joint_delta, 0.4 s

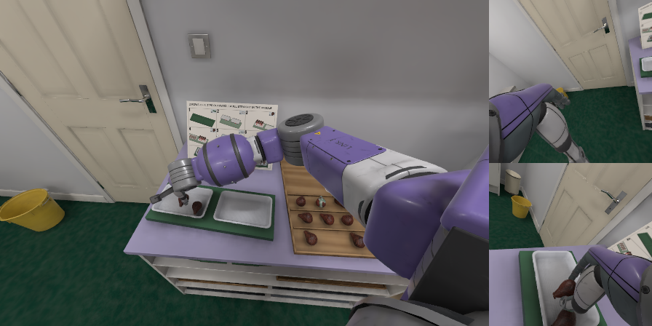R joints 95 31 -99 94 36 -62 80, 560 -68 863, 0 1 -100, 100 2 0, 19, tips 15 24 124, 15 70 125, 7 45 63, -10 43 56. L joints 24 68 50 114 78 -109 7, 349 471 1180, 0 0 -100, -100 0 0, 96, tips 15 12 123, 21 -106 124, 4 -106 125, -13 -107 122. Torso joints 465. Base. Head -34 42. Camera 139 -47 1359, 61 -42 -68, -56 -83 0

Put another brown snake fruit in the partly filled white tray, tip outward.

R463487498461467525512485t499511498i501489498m500500500r500500500 E501500
